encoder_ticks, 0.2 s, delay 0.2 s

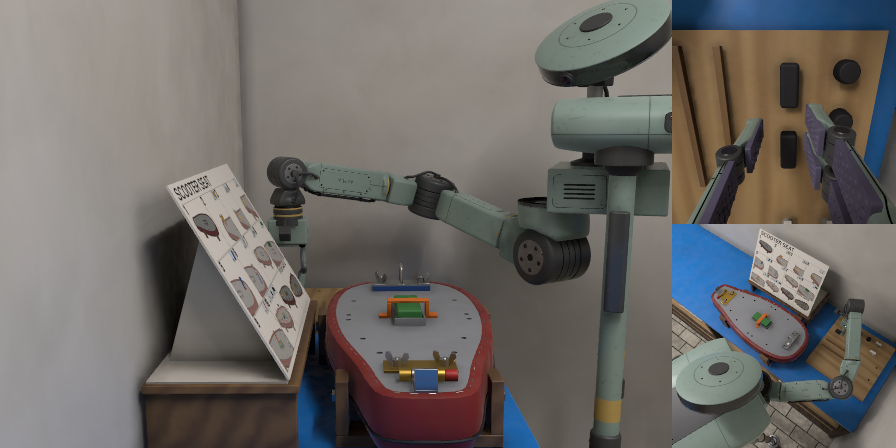R joints 39 103 -80 88 -78 100 -60, 769 61 85, 0 0 -100, 93 36 0, 35. Torso joints 557. Base. Camera 76 1431 451, 39 -91 -15, -92 -39 -2
2490,3215,1140,3048,1165,3191,1370,35,557,0,0,2048

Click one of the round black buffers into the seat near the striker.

2490,3214,1140,3047,1165,3192,1369,35,557,9,0,2048
